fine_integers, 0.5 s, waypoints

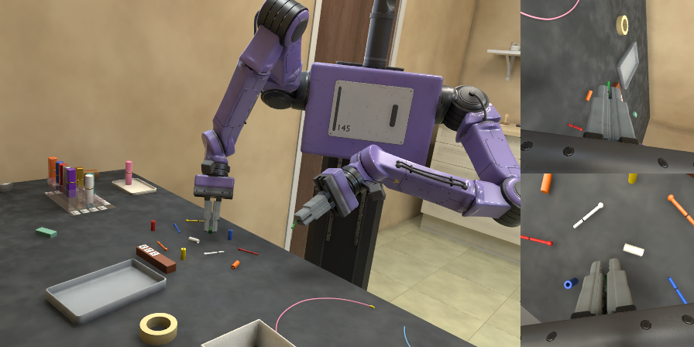R 342 -349 31, 43 9 -90, 20 -98 0, 9. L 442 -131 128, 60 -64 -49, 9 -55 83, 3. Camera 1291 -124 445, -96 -12 -27, -15 98 10
34223,-34938,3140,-30033,-2993,-6906,853,44150,-13127,12793,20920,4668,6374,271

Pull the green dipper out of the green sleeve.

33857,-34805,1819,-30003,-3034,-6939,40,44147,-13099,12758,20916,4669,6377,0
